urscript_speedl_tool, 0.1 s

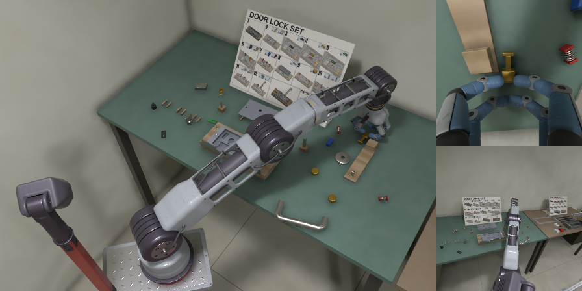R 412 1130 951, 9 99 10, -73 0 68, 14, tips 18 -15 131, 18 15 131, -18 6 130, -18 -6 130. Base. Camera 1143, -8 77 63, 100 10 0

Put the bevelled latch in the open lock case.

speedl(in_tool([-0.017, 0.014, 0.002, 0.00, 0.00, 0.00]), a=5)
rq_move(255)
set_thumb([0.000, 0.011, -0.005])
set_index([0.000, -0.012, -0.003])
set_middle([0.000, 0.000, 0.000])
set_ring([0.000, 0.000, 0.000])
set_base([0.000, 0.000, 0.00])
